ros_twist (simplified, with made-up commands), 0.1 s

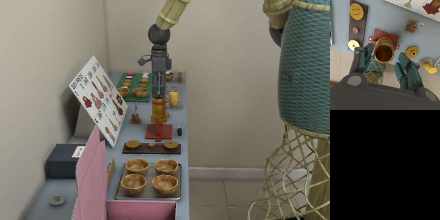R 610 -256 191, 1 0 -100, -29 -96 0, 66. Base. Camera 938 1152 735, -22 -89 -40, -97 24 -1

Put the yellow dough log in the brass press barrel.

twist: {linear: {x: -0.098, y: -0.194, z: 0.048}, angular: {x: -0.03, y: 0.02, z: 0.47}}
gripper: {position: 0.066}
cmd_vel: {linear: {x: 0.000, y: 0.000}, angular: {z: 0.00}}
